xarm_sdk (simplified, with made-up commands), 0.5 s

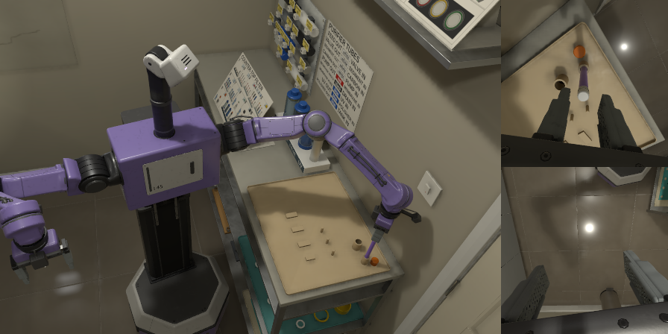R 380 -409 401, 0 0 -100, 0 100 0, 94. L 528 592 192, 0 0 -100, 58 -81 0, 36. Base. Camera 1063 -252 1366, -61 35 -72, 43 90 7
right.set_servo_cartesian([380.0, -409.1, 401.2, -180.0, 0.0, -180.0])
right.set_gripper_position(850)
left.set_servo_cartesian([528.1, 591.5, 192.3, 180.0, -0.1, 35.4])
left.set_gripper_position(329)
base.move(0.0, 0.0, 0.0)

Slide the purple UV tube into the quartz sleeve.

right.set_servo_cartesian([380.1, -409.2, 401.2, -180.0, 0.0, -180.0])
left.set_servo_cartesian([527.7, 592.3, 170.9, 180.0, -0.1, 35.4])
